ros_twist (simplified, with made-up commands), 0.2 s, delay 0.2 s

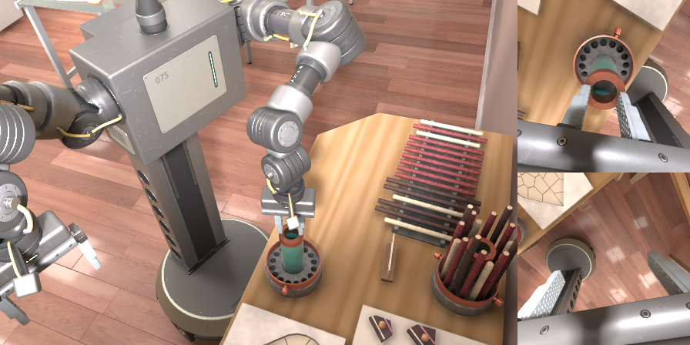R 420 -480 1248, 0 0 -100, 0 -100 0, 110. L 487 -47 1000, 0 0 -100, -82 -58 0, 36. Base. Camera 901 -459 1813, -53 44 -73, 71 70 -10

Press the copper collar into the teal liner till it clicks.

right_twist: {linear: {x: 0.000, y: 0.000, z: 0.000}, angular: {x: 0.00, y: 0.00, z: 0.00}}
right_gripper: {position: 0.110}
left_twist: {linear: {x: 0.001, y: -0.001, z: -0.033}, angular: {x: 0.00, y: 0.00, z: 0.00}}
left_gripper: {position: 0.036}
cmd_vel: {linear: {x: 0.000, y: 0.000}, angular: {z: 0.00}}
